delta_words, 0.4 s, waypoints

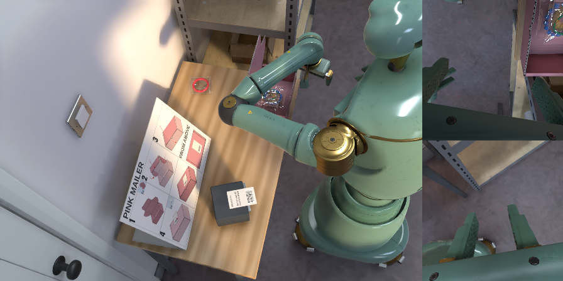R 427 1430 992, -40 85 34, 62 -3 79, 40. L 200 1217 853, 14 97 21, -85 1 53, 110. Base. Camera 2153, -11 88 45, 99 12 0

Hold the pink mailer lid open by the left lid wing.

R up 6 L up 6 tipaway 0 B500500500
